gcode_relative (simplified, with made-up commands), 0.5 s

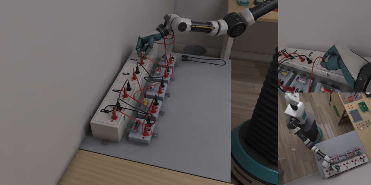R 746 -444 948, 59 44 -67, 65 -76 7, 0, tips 15 36 125, 16 58 126, 7 44 74, -10 40 66, -22 39 60. Base. Camera 1333 447 1576, -42 -66 -63, -84 55 -2

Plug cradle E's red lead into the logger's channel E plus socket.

G91 G1 X-1.0 Y-0.2 Z-6.3 A0.0 B0.0 C0.5 S0.0
M100 (thumb) 2.3 24.3 -9.7
M100 (index) 4.0 -24.0 -9.8
M100 (middle) 0.0 0.0 -3.1
M100 (ring) 0.1 -0.1 -2.3
M100 (little) 0.0 0.0 -3.1
